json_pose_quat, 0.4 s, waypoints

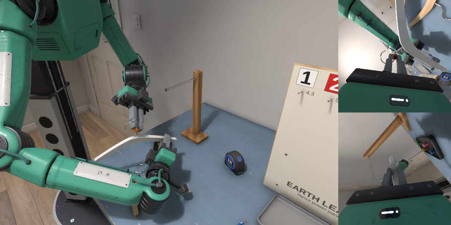R 479 -299 123, 1 100 8, -51 7 -86, 17. L 402 -342 207, 20 -87 -45, 60 47 -65, 13. Camera 573 -857 554, -12 86 -50, 99 11 -4
{"right": {"position": [0.479, -0.299, 0.123], "rotation": [0.709, -0.655, 0.182, 0.188], "gripper": 0.017}, "left": {"position": [0.402, -0.342, 0.207], "rotation": [0.247, 0.226, 0.821, -0.462], "gripper": 0.013}}

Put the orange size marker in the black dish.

{"right": {"position": [0.479, -0.298, 0.123], "rotation": [0.709, -0.655, 0.182, 0.189], "gripper": 0.000}, "left": {"position": [0.407, -0.343, 0.215], "rotation": [0.299, 0.305, 0.806, -0.410], "gripper": 0.000}}
